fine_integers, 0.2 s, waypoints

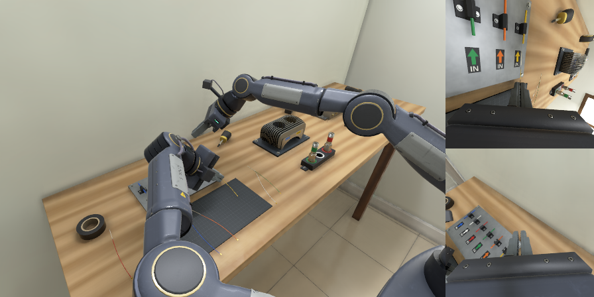R 785 47 100, 50 50 -71, 70 -71 0, 4. L 630 79 30, 0 -69 -72, 0 -72 69, 1. Camera 209 420 499, 63 -54 -56, -64 -77 1
78462,4681,9965,-24623,-10151,-10173,445,62972,7940,2997,23749,7,7,74

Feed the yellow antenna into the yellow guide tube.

78480,4700,9947,-24621,-10150,-10178,723,63450,7852,3015,23753,4,39,429
